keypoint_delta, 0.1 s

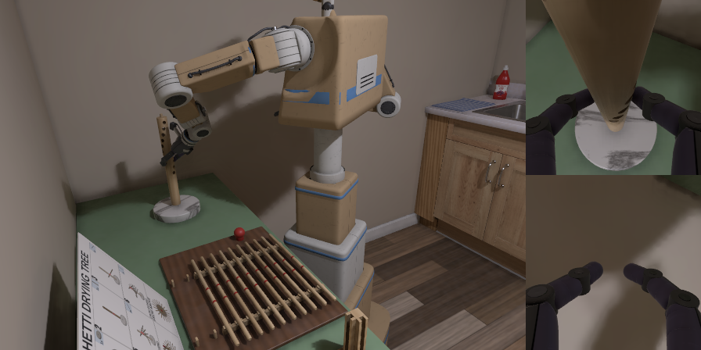R 54 371 1580, -81 44 39, -48 -11 -87, 19, tips 0 -18 146, 0 17 146. L -368 438 1197, -63 66 40, 54 0 84, 32, tips 0 24 146, 0 -24 146. Base. Camera 654, -2 39 92, 100 5 0

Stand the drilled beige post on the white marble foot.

R500500500502501504497500496t500500500i500500500 L500500500505500511493500491t500511500i500490500
